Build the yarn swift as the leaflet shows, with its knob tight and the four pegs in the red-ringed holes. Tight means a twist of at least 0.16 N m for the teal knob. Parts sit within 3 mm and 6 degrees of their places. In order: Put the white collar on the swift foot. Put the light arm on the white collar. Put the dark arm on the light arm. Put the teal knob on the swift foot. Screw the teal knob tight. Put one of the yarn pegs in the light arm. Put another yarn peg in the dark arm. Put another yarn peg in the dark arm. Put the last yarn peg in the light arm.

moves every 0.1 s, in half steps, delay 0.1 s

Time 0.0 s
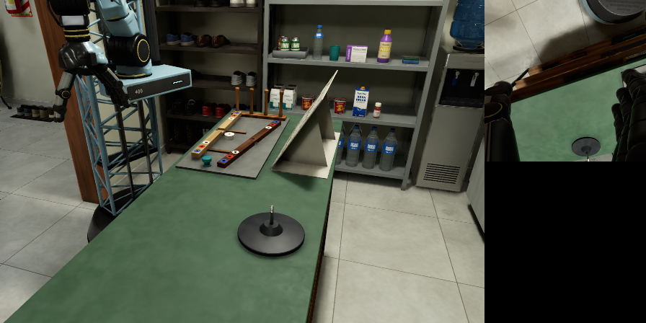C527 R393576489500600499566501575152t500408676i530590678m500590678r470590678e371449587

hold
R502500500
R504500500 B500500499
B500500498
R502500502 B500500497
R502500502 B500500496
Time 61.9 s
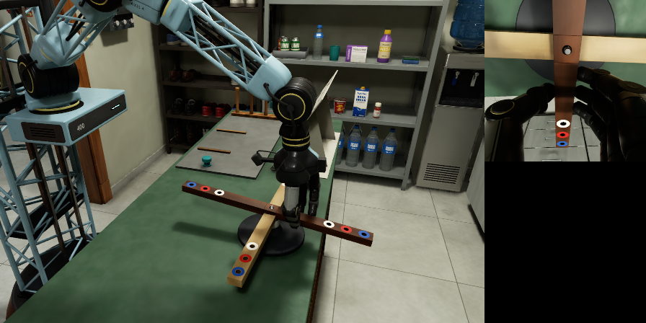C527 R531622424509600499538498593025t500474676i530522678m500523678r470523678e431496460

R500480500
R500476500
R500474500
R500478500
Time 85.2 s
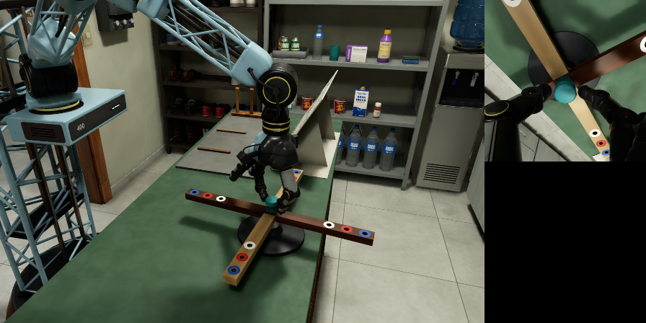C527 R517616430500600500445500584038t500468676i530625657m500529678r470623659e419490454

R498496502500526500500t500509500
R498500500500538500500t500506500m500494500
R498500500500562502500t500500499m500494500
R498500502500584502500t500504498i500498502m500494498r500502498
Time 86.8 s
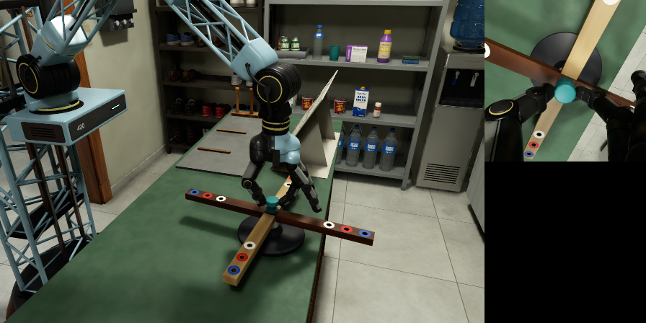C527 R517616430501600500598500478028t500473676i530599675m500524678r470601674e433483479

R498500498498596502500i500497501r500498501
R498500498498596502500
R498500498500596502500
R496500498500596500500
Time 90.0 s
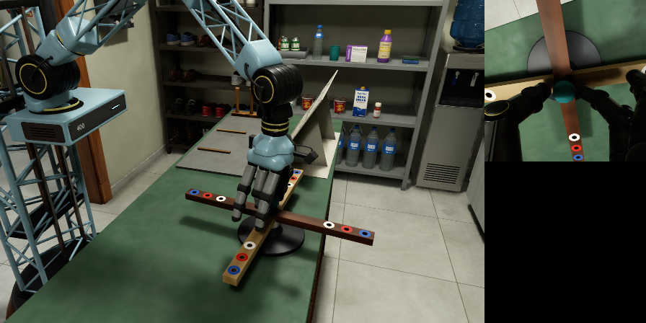C527 R517616430500600500456500410039t500467676i530602673m500529678r470606672e443486496

R500500502502404500500t500501500i500516489
R500500500502404498500i500511492
R502498500502404498500i500507494r500506495
R500498500500404498500
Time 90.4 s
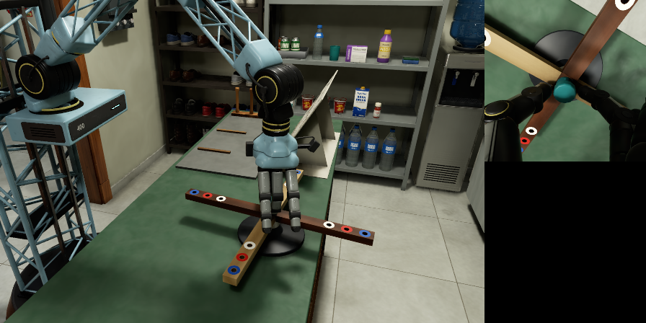C527 R517616430500600500526500404039t500468676i530622659m500530678r470614666e439484488

R500500500500404500500i500503497
R500500502502406500500r500505496
R500500500502406500500
R500500500500404498500r500505496
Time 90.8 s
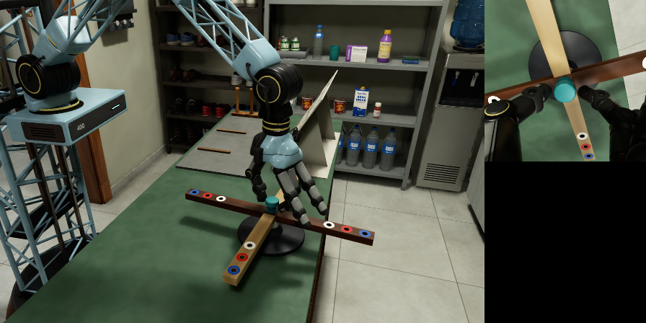C527 R517616430500600500588500452038t500468676i530622659m500530678r470617664e435484481

R500498502500404498500i500504496r500505496
R500500502502404500500r500505496
R500500500502404500500r500505495
R500502500502404500500
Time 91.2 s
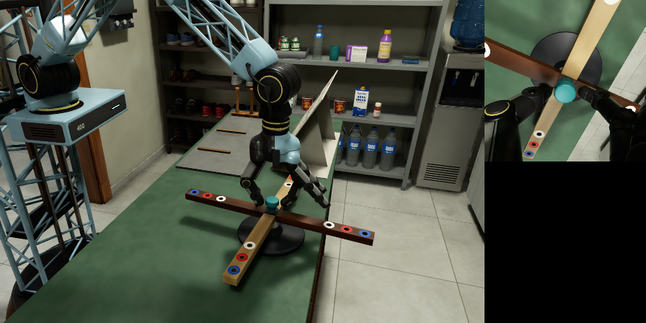C527 R517616430500600500599500514038t500468676i530622659m500530678r470622660e430484474

R498500502500406500500
R500500502500406498500
R500498500502404498500
R498498498502404500500
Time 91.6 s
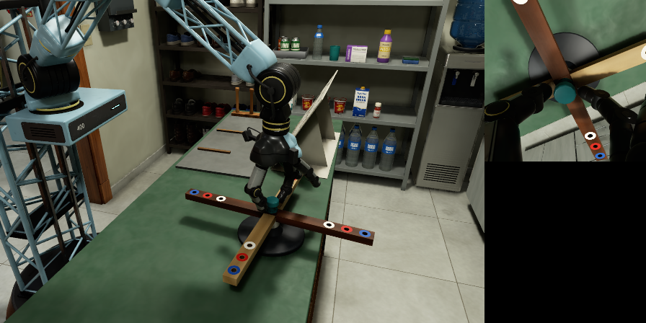C527 R517616431500600500565500576038t500468676i530622659m500530678r470625657e426485466

R500500500500404500500
R500500502500404498500
R498500502502404498500
R498500498502406500500
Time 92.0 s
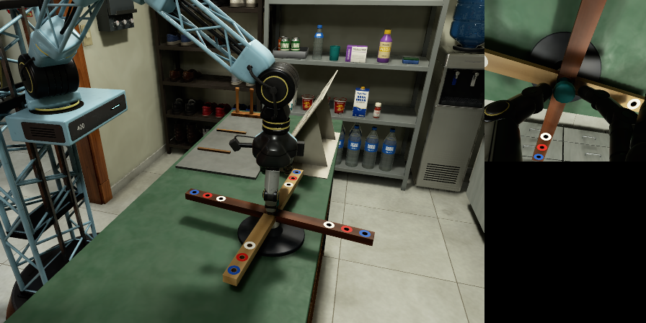C527 R517616431500600500489500599038t500468676i530622659m500530678r470625657e421487459

R500500500500408500500
R500500500500430500500
R498500500500466500500
hold
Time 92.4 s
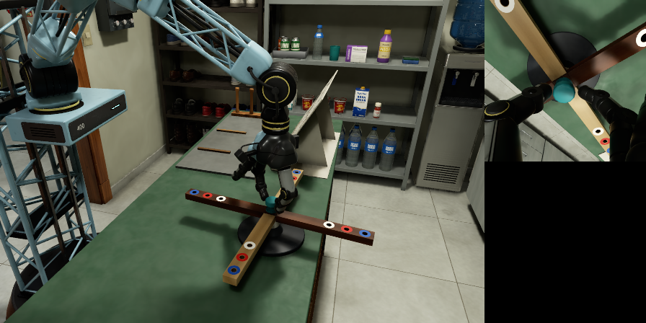C527 R516616430500600500443500582038t500468676i530622659m500530678r470625657e419490454

hold
hold
R502500502500508500500t500503500i500502498m500496500
R502500502500518500500t500507500m500494500
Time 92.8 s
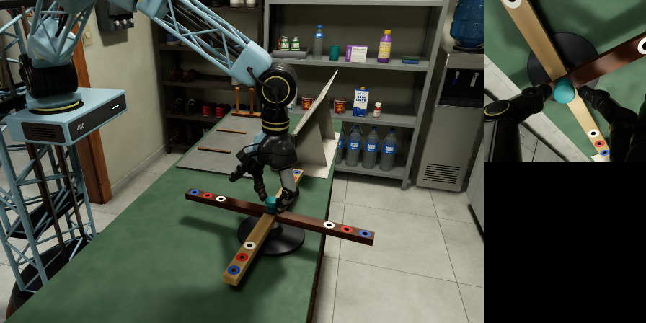C527 R517616430500600500445500583037t500468676i530622659m500529678r470625657e419490454

R502500502500528500500t500510500
R500500500500538500500t500499500i500503497m500494500
R500500500500560500500t500501499m500498499
R498502502500584500500t500505498i500503498m500493497r500498502
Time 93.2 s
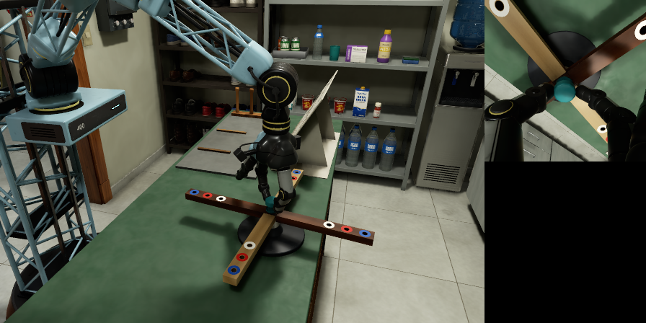C527 R517616431500600500465500594030t500471676i530621661m500524679r470625657e421488457

R500502502500596500500t500510498i500499501m500488496r500494505e517490529
R500500500500596502500t500512497i500494505m500486495r500493506
R500500500500596502500i500492506r500492506
R500500500498596502500i500491507r500492506
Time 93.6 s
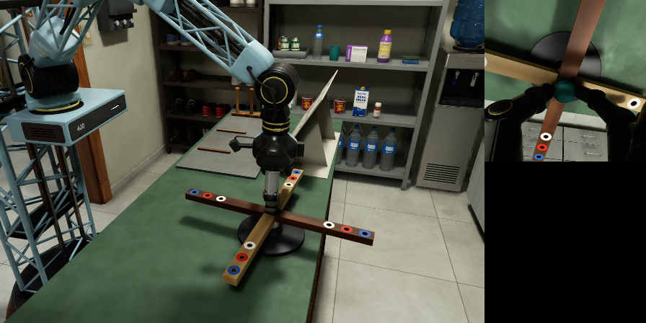C527 R517616430500600500543500591028t500472676i530616664m500523678r470618662e425486464

R500500502498596500500t500510497i500493505r500492506
R500500502500596500500i500492505m500486495r500492505
R500500500500596500500i500496503r500492505
R500500500500596502500i500495503r500492505
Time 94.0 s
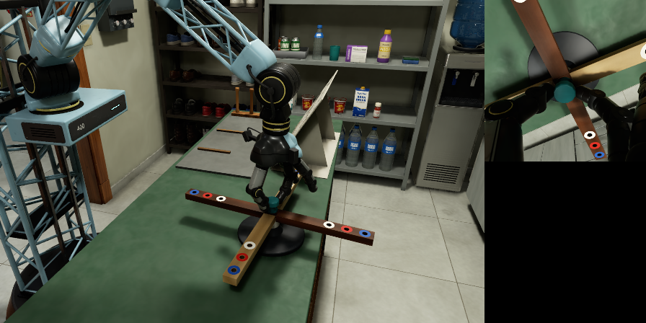C527 R517616430500600500588499548028t500473676i530608670m500524678r470609669e429484471

R500500502500596502500r500492505
R500500500500596502500i500499501r500492504
R500500500498596502500i500498501r500493504
R500502502498596502500i500499501r500494503
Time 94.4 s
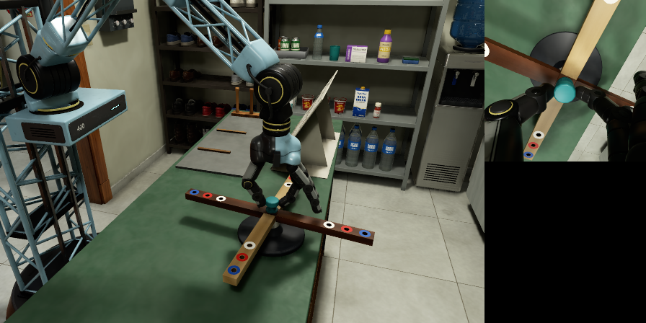C527 R517616430500600500598500478028t500473676i530606672m500524678r470599674e433484479

R500500502498596500500i500499500
R500500500500596500500
R500502500500596500500i500503498
R500502500500596502500
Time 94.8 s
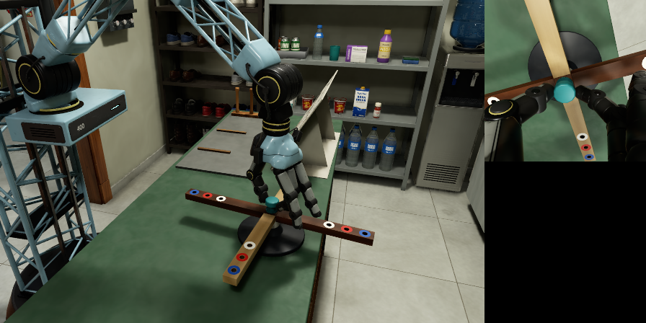C527 R517616430500600500551500414028t500472676i530601675m500523677r470595676e438484487

R500500502500596502500
R500502500498596502500
R500500500498596500500
R500500500498596500500
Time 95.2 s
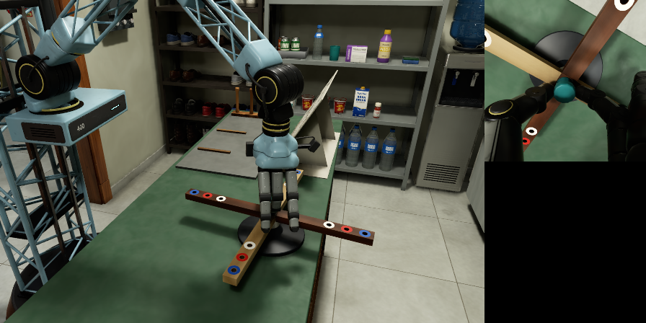C527 R517616430500600500481500402028t500473676i530606672m500524678r470595676e442486494

R500502500500596500500
R500502500500596502500
R500502500500596502500
R500502500500596502500
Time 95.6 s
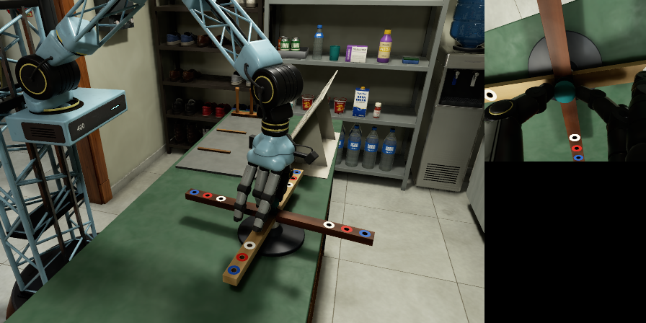C527 R517616430500600500427500432028t500473676i530606672m500524677r470595676e447489501

R500502500498594500500
R500502500498592502500
R500500500500578502500
R500502500500542500500
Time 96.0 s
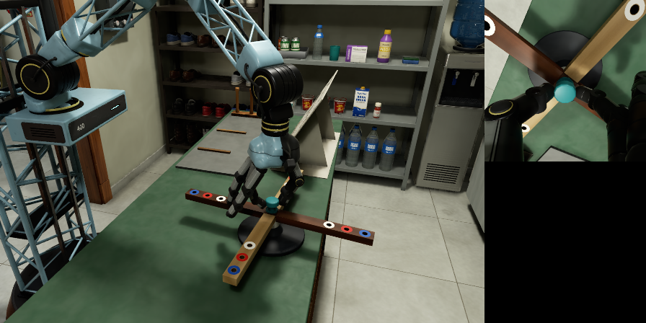C527 R517616430500600500400500500028t500473676i530606672m500524678r470595676e451492508

R498500500500512500500
hold
hold
R498500500500492500500t500506498i500501499m500491498
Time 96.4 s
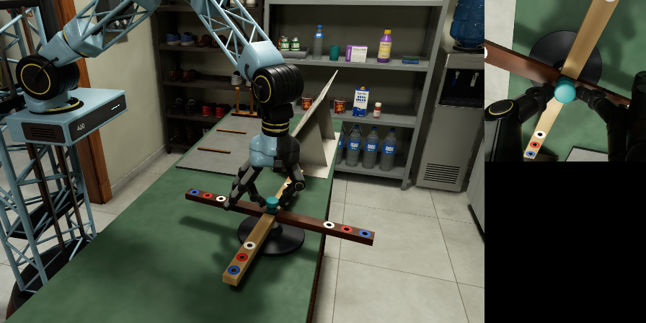C527 R517616430500600500400500506028t500473676i530606672m500524678r470595676e451492508

R500502500500482500500t500501500i500501500m500498500
R500502500500474500500t500499500i500501500m500501500
R500502500500464500500
R498502498500440500500t500499500m500501500
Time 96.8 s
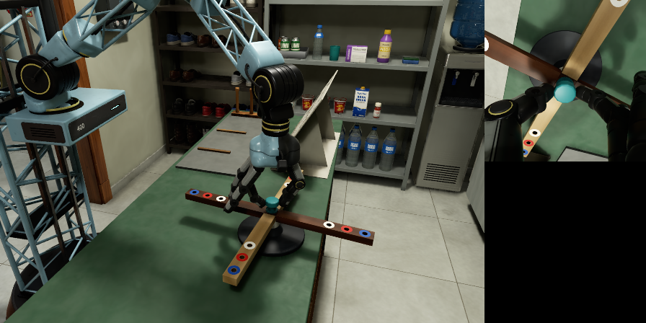C527 R517616430500600500401500487031t500471676i530606671m500526678r470595676e450491507

R498500498500418498500t500499500
R500498498500408498500t500496500m500503500
R500498500500406500500
R500500500502404500500
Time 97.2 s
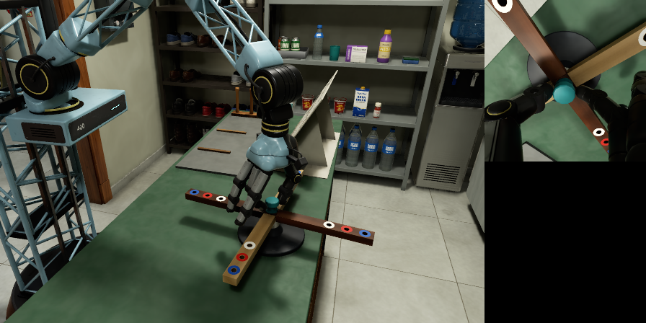C527 R517616430500600500423500436035t500469676i530605672m500527678r470595676e446488500

R502500500502404498500t500499500i500509494m500502500r500514493
R500498498502404498500i500507495r500517491
R500498502500404500500i500512491r500521487
R500500500500404500500i500508494r500516488
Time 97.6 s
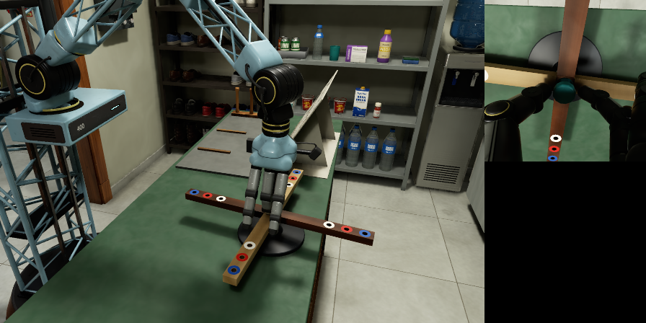C527 R517616430500600500494500400039t500467676i530613667m500530678r470612667e442486493

R502500500502404498500i500510492r500510492
R502498500502404498500i500508493r500505496
R500498500500404498500r500505496
R500498502500404500500r500505496
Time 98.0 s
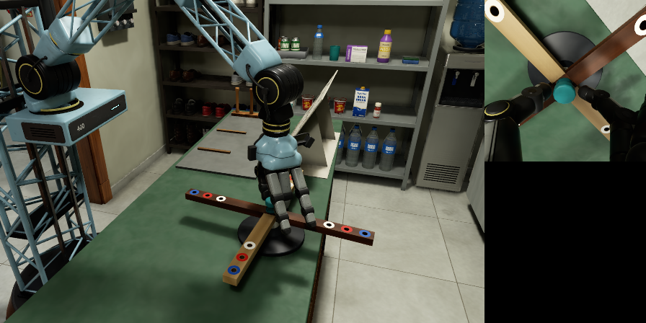C527 R517616430500600500562499421039t500467676i530622659m500530678r470622660e437484485

R500500500502404500500i500503497r500503497
R500500500502406500500
R500500500502406500500
R500500502500404498500i500504496
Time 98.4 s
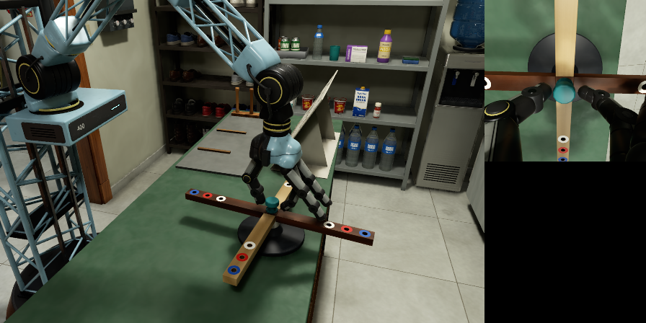C527 R517616430500600500596500473039t500467676i530622660m500530678r470624657e433484478

R500500502500404498500
R498500502500404500500
R498500500502404500500
R500500500502404500500
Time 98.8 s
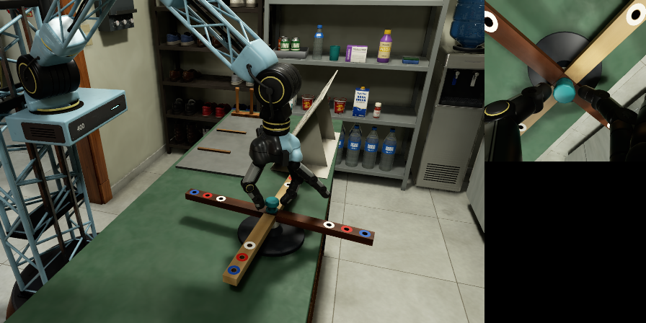C527 R517616431500600500590500543039t500467676i530622659m500530678r470625657e428485470

R500498500500406500500
R500500502500406498500
R500500502502404498500
R498500498502404500500i500503497
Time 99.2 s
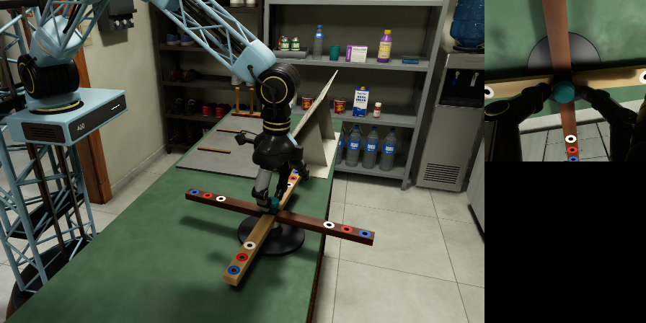C527 R517616431500600500539500592039t500467676i530622659m500530678r470625657e424486463

R498500500500404500500
R500500500500406500500i500504496
R500500500502408500500
R500500500502420500500
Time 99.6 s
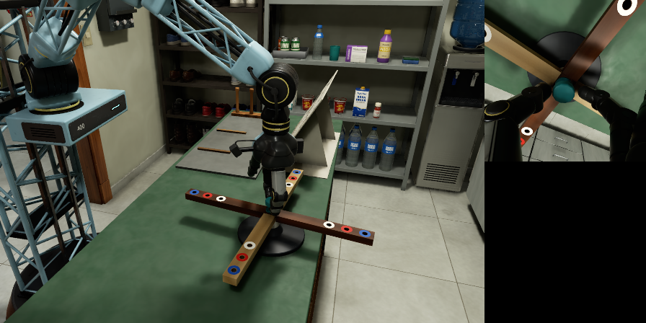C527 R517616431500600500461500592039t500467676i530621660m500530678r470625657e420489456

R498500500500454498500
hold
R500500502500500500500
hold
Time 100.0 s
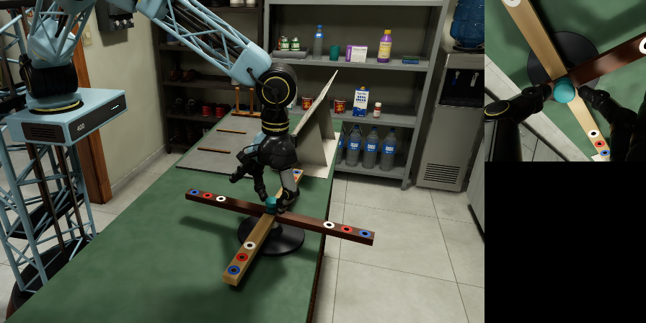C527 R517616431500600500443500582039t500467676i530621660m500530678r470625657e419490453

hold
R500498500500508500500t500503500i500503497m500498500
R500498498500518500500t500506500m500494500
R500500498500526500500t500509500m500491500
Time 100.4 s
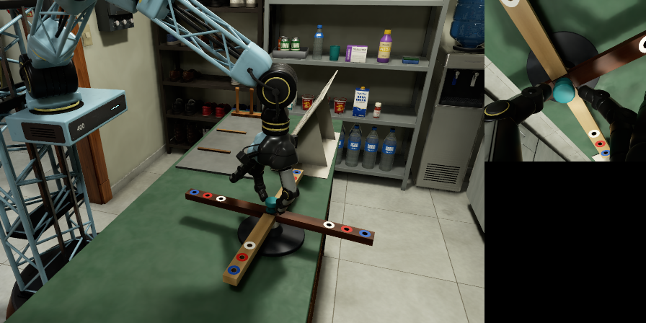C527 R517616431500600500446500584037t500469676i530621660m500529678r470625657e419490454

R500500500500538500500t500505500m500495500
R500500500500562500500t500501500m500499500
R500500502500584500500t500504498i500503497m500493497r500498502
R500502502500594502500t500508497i500499501m500487496r500493506
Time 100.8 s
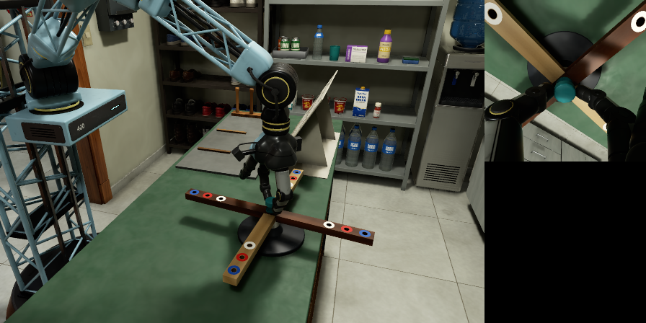C527 R517616430500600500490500599030t500472676i530620661m500525678r470624657e421488458

R500500500498596502500t500511496i500495504m500485495r500493506
R500500500498596502500i500493505r500492506
R500500500500596500500i500493505r500492506
R500500500500596500500i500492505r500492506
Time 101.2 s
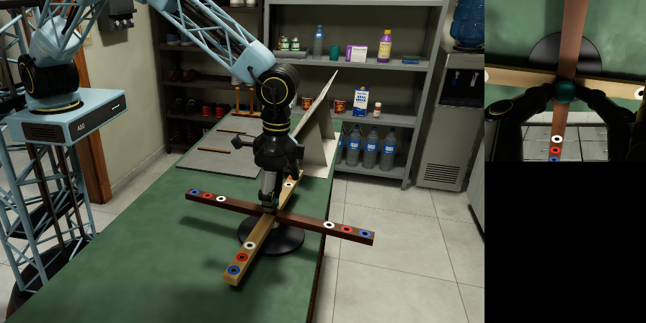C527 R517616430500600500558500581028t500473676i530613667m500523678r470615665e426486466

R500500500498596500500i500492505r500492505
R500500500498596502500i500492505r500492505
R500500500500596502500i500492505r500492505
R500500500500596502500r500492505
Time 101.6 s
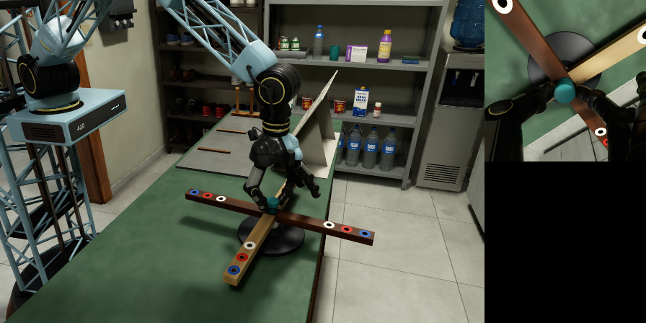C527 R517616430500600500597500523028t500473676i530603673m500523678r470605671e430484474

R500500500498596500500
R500500500498596500500
R500500500500596502500
R500500500500596502500
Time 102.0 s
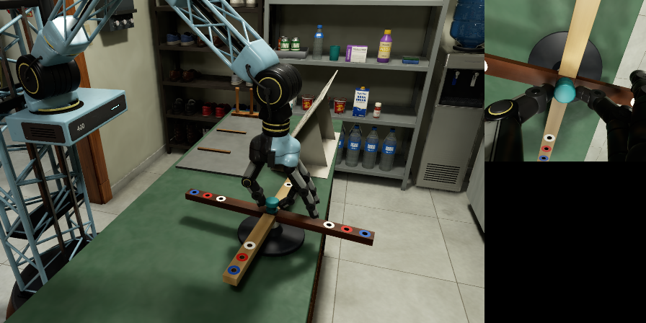C527 R517616430500600500588500452028t500473676i530600675m500523678r470600675e435484481

R500500500500596502500
R500500500498596502500
R500500500498596502500
R498500500500596500500
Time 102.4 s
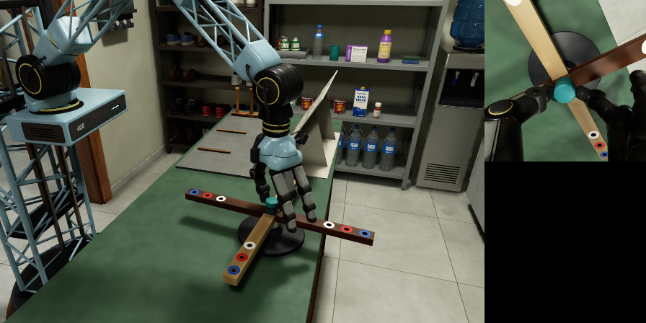C527 R517616430500600500543500410027t500473676i530600675m500523678r470599675e439485489

R498500498500594500500
R498500498500594502500
R500500500498596502500
R500500500498596500500
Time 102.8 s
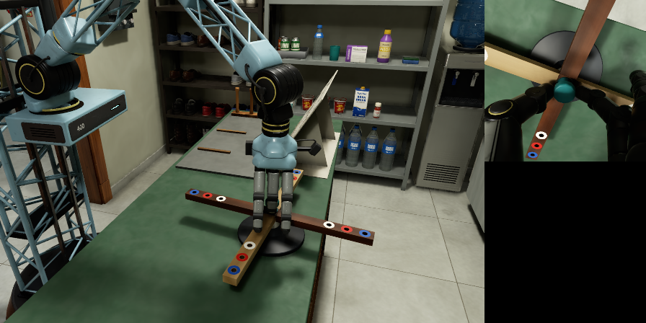C527 R517616430500600500473500404028t500473676i530600675m500523678r470599675e444487496

R500500500500596500500
R498502500500596502500
R500502500500596502500
R500500500500596500500
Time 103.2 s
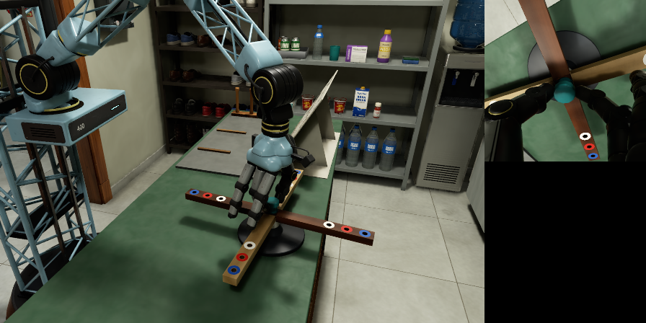C527 R517616430500600500412500453028t500473676i530600675m500523678r470599675e448490503

R500500500500594500500
R500500498498578502500
R500500498498542502500
R498500498500512500500
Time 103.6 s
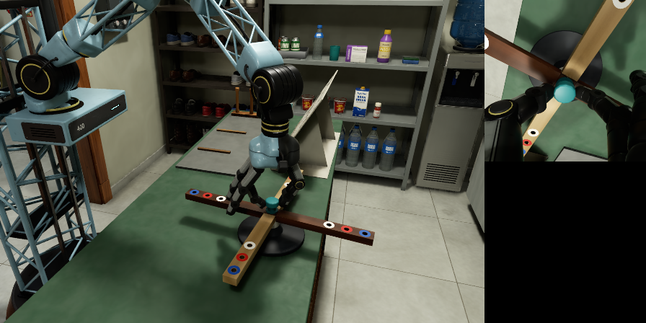C527 R517617430500600500400500504028t500473676i530600675m500524678r470599675e452493509

R498500498
hold
R498500498500494500500t500506498m500491497
R498500498500488500500t500501500m500498500
